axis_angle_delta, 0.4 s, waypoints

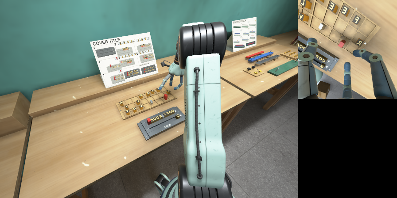R 299 -421 103, 5 19 -98, -36 -91 -19, 75, tips 0 -87 145, 22 12 147, -21 12 146. Base. Camera 28 145 577, 45 -57 -69, -78 -62 0

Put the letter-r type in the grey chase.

position: 3.0 -2.6 -4.1; rotation: -0.48 -0.87 -0.09 1.7; gripper: 7.5; thumb: 0.0 0.0 0.0; index: 0.0 0.0 -0.1; middle: 0.0 -0.1 0.0
